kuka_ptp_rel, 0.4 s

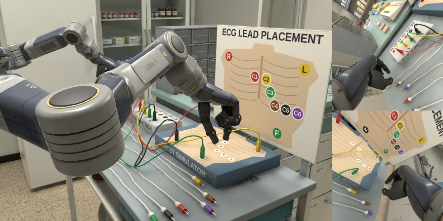R joints 64 92 -79 99 59 -76 37, 548 -338 143, 5 -21 -98, 100 -7 6, 5, tips 15 32 125, 16 61 126, 6 44 74, -10 40 66, -21 39 59. L joints 62 86 -71 109 62 -87 32, 498 278 143, 0 22 -98, -99 11 3, 5, tips 15 -33 124, 16 -61 125, 6 -44 74, -10 -41 66, -22 -39 60. Torso joints 522. Base. Camera 108 -844 422, 48 82 -31, 86 -51 -1

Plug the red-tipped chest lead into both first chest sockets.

R: PTP_REL {A1 3.37, A2 3.48, A3 -6.89, A4 16.96, A5 -11.00, A6 -9.21, A7 6.77}
R: GRIP(5.4)
L: PTP_REL {A1 3.15, A2 3.09, A3 -9.40, A4 12.38, A5 -12.43, A6 -6.03, A7 7.06}
L: GRIP(5.1)
SET_torso({t1 1.3})
